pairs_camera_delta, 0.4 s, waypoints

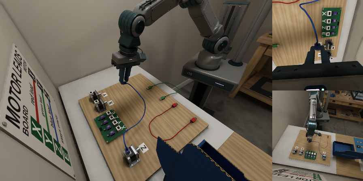R -54 -50 547, -18 77 61, -78 27 -57, 16. Base. Camera 1397, -5 -74 -67

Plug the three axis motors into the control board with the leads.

position x=-4 y=+2 z=-16 rotation rx=-10.4 ry=+33.1 rz=+25.2 grip=-16 | base forward=+0 left=+0 turn_left=+0.0
